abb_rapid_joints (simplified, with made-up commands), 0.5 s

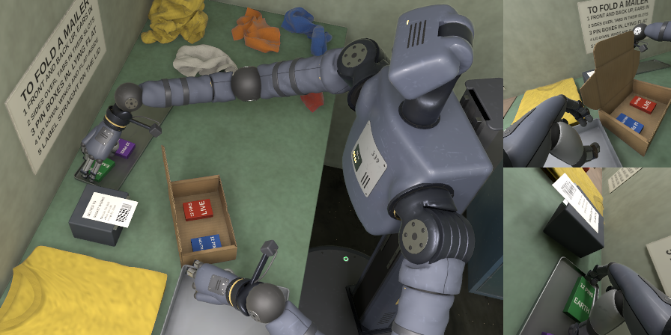R joints 49 29 -32 57 60 -58 -53, 708 -293 26, 21 -17 -96, 63 78 1, 78, tips 15 1 125, 24 94 126, 6 93 125, -10 40 66, -22 39 60. L joints 24 51 -35 125 58 -53 35, 459 111 121, -5 -48 -88, -92 37 -14, 35, tips 15 -22 124, 24 -72 125, 7 -72 126, -10 -40 66, -21 -40 59. Torso joints 690. Base. Camera 547 645 1246, -16 -58 -80, -98 17 7
T_ROB_R: MoveAbsJ [48.7,29.1,-32.3,57.0,60.2,-58.0,-53.3], v10, fine, tool0;
T_ROB_R: g_MoveTo 78.0;
T_ROB_R: Set_thumb [15.4,0.7,124.8];
T_ROB_R: Set_index [23.9,94.2,125.6];
T_ROB_R: Set_middle [6.4,93.2,125.2];
T_ROB_R: Set_ring [-10.4,40.0,65.9];
T_ROB_R: Set_little [-21.6,38.7,59.7];
T_ROB_L: MoveAbsJ [23.7,51.0,-34.8,124.6,57.5,-53.2,35.4], v10, fine, tool0;
T_ROB_L: g_MoveTo 35.4;
T_ROB_L: Set_thumb [15.2,-21.7,124.1];
T_ROB_L: Set_index [23.9,-72.0,124.9];
T_ROB_L: Set_middle [6.6,-72.2,125.7];
T_ROB_L: Set_ring [-10.2,-40.2,65.7];
T_ROB_L: Set_little [-21.3,-39.6,59.2];
Set_torso [689.6];
Set_base [0.0,0.0,0.0];

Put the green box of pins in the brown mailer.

T_ROB_R: MoveAbsJ [48.4,28.7,-32.2,55.9,60.4,-57.1,-54.3], v20, fine, tool0;
T_ROB_R: g_MoveTo 78.8;
T_ROB_R: Set_thumb [15.4,-0.3,124.8];
T_ROB_R: Set_index [23.9,93.2,125.6];
T_ROB_R: Set_middle [6.4,94.2,125.2];
T_ROB_R: Set_ring [-9.4,40.0,65.9];
T_ROB_R: Set_little [-20.6,38.8,59.7];
T_ROB_L: MoveAbsJ [23.8,50.9,-34.9,124.5,57.6,-53.2,35.3], v10, fine, tool0;
T_ROB_L: g_MoveTo 35.9;
T_ROB_L: Set_thumb [15.5,-21.8,123.8];
T_ROB_L: Set_index [23.3,-72.3,125.7];
T_ROB_L: Set_middle [5.9,-72.5,126.3];
T_ROB_L: Set_ring [-10.2,-40.1,65.7];
T_ROB_L: Set_little [-21.0,-39.6,59.2];
